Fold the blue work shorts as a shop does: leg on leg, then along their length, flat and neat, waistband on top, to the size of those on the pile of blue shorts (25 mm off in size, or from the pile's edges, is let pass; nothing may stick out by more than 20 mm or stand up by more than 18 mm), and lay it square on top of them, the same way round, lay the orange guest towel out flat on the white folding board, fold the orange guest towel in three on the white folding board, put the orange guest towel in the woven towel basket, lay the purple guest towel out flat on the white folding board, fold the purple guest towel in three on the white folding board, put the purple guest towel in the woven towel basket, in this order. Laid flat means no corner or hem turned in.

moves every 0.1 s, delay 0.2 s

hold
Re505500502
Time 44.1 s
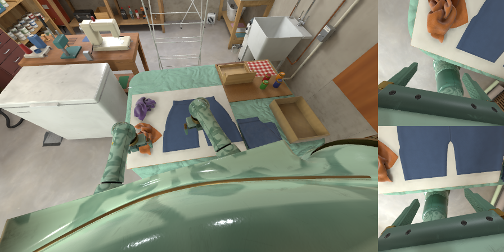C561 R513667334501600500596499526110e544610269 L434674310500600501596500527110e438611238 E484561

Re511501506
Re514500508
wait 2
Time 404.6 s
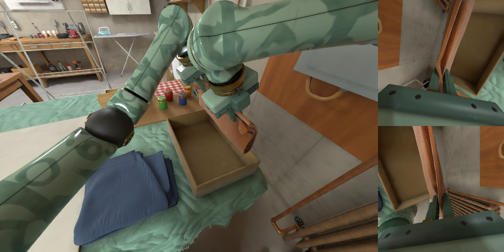C542 R535557323542586528580450533010e580498289 L519556362546587518420550467010e457549303 E500542

hold
hold
hold
hold
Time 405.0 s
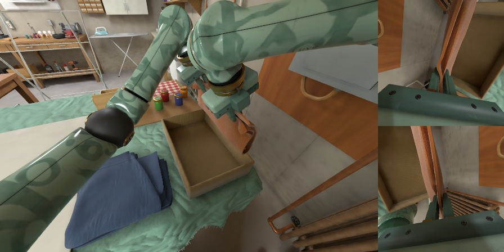C542 R535557323542586528580450533010e580498289 L519556362546587519420550467010e458549303 E500542

hold
hold
R500499499500500500500 L500499499500500500500
hold
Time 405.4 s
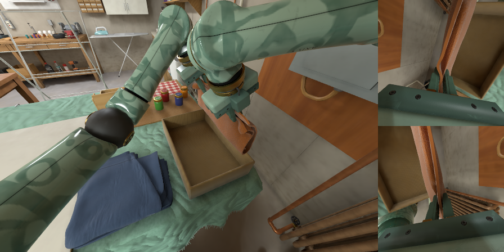C542 R535557323542586528580450533010e581498289 L519556362546587519420550467010e458549303 E500542

R500501500 L500501501
R501508506 L501508507
R503515513 L502515513
R505518516501500500500 L503518515501500500500
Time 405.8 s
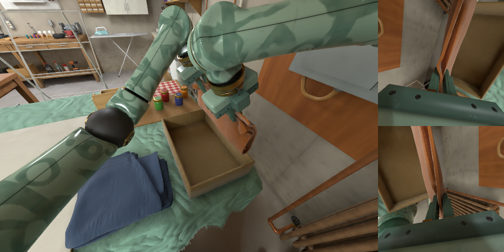C542 R535557324542586528580450533010e581498290 L519557363546587518420550467010e458549303 E500542

R504518516 L503518515
R503517514 L503517514501499499500
R503518513 L503516512
R504518511501500499500 L503517511
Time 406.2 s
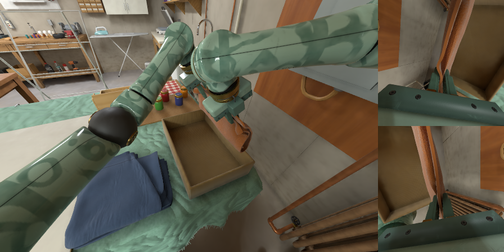C542 R536564330542586529580450533010e581505293 L520564368546587518420550467010e460548302 E500542

R504517509 L503517509
R503517507e502517507 L503516507
R503517505 L503516505501500500500
R503517503501499500500 L503517503
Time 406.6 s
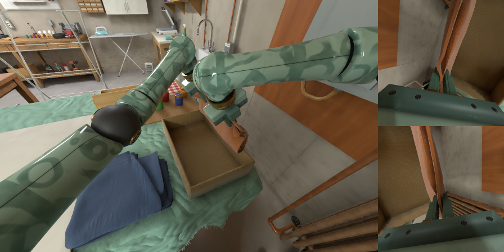C542 R538573336543585529579448533010e582511296 L522573374547586519421551466010e463546302 E500542

R503518501 L503518501501500499500
R503518500 L503518500
R503518501 L502518501
R502519501500501499500 L502518501501500500500
